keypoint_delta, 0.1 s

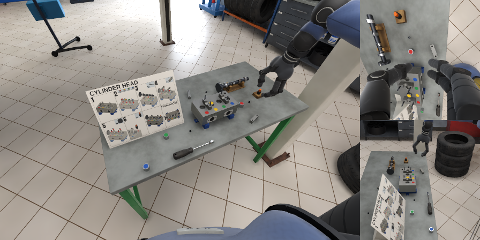R 421 511 649, -13 97 18, 27 21 -94, 38, tips 0 -31 177, 15 29 178, -15 30 178. Base. Head -12 49. Camera 1539, 0 76 65, 100 1 0

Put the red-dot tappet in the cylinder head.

R499503502501501500500501500t500500500i500500500m500500500 B500500500
